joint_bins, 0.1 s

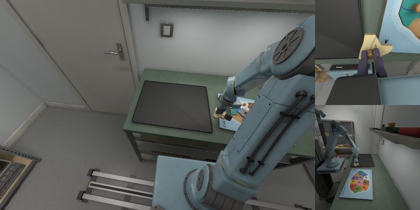R joints 15 20 1 128 -10 37 -32, 427 -97 90, 0 0 -100, 14 -99 0, 13. Torso joints 537. Base. Camera 15 194 637, 60 8 -79, 13 -99 0

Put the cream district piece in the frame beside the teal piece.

140 131 134 124 123 130 99 2 128 128 128 128
